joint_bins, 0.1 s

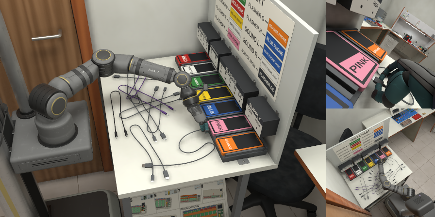R joints -44 83 -79 75 42 52 80, 612 -93 824, 25 -10 -96, 0 -99 10, 1, tips 15 29 90, 16 48 91, 5 38 53. Torso joints 486. Base. Camera 253 -997 1760, 16 74 -65, 97 -22 -1

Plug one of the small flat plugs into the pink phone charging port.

132 121 133 128 132 128 122 2 129 129 127 129 127 127 128 128 128 128 128 128 128
